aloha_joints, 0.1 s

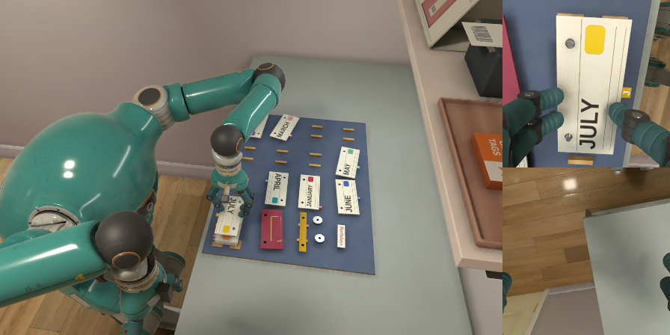R joints 46 134 9 106 137 -99 -59, 371 -345 1073, 0 0 -100, 0 100 0, 126, tips 0 -75 146, 12 74 147, -12 74 147. L joints 122 56 -67 128 -75 94 -73, 367 67 891, 1 0 -100, -99 -13 -1, 38, tips 0 28 145, 12 -27 147, -12 -27 147. Torso joints 336. Base. Camera 615 -611 1754, -19 68 -70, 96 27 0
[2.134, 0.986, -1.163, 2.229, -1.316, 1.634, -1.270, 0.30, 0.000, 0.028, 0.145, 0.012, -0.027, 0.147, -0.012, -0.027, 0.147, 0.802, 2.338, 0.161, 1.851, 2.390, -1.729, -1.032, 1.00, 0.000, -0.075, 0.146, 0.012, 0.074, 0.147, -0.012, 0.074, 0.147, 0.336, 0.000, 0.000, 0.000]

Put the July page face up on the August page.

[2.130, 0.985, -1.166, 2.232, -1.322, 1.632, -1.269, 0.19, 0.000, 0.014, 0.141, 0.012, -0.016, 0.144, -0.012, -0.016, 0.144, 0.802, 2.338, 0.161, 1.851, 2.390, -1.729, -1.032, 1.00, 0.000, -0.075, 0.146, 0.012, 0.074, 0.147, -0.012, 0.074, 0.147, 0.336, 0.000, 0.000, 0.000]
